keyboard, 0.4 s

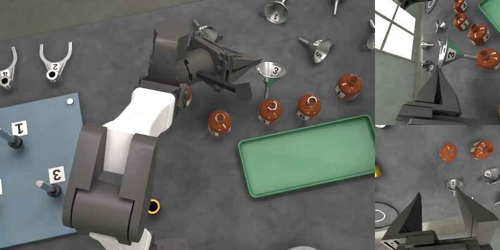R 421 822 416, 0 100 -8, -99 -1 -12, 75. L 100 835 365, 78 42 46, -8 80 -60, 0. Camera 946, -3 96 28, 100 3 0

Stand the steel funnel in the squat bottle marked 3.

L> d12 r11 s17 i15 e7 l4
